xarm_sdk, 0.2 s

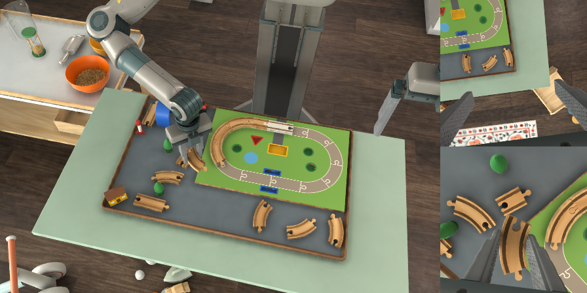R 526 -233 106, 0 0 -100, -63 78 0, 40. L 647 281 550, 0 0 -100, 0 100 0, 128. Base. Camera 1173 9 1203, -53 -12 -84, -22 98 -1
right.set_servo_cartesian([526.4, -233.3, 105.6, -179.9, 0.0, -141.0])
right.set_gripper_position(266)
left.set_servo_cartesian([647.5, 280.5, 550.3, 180.0, -0.2, -179.9])
left.set_gripper_position(850)
base.move(0.0, 0.0, 0.0)

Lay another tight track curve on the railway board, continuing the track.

right.set_servo_cartesian([513.1, -159.5, 79.7, -180.0, 0.0, -126.0])
right.set_gripper_position(4)
left.set_servo_cartesian([647.6, 280.6, 550.2, 180.0, -0.2, -179.9])
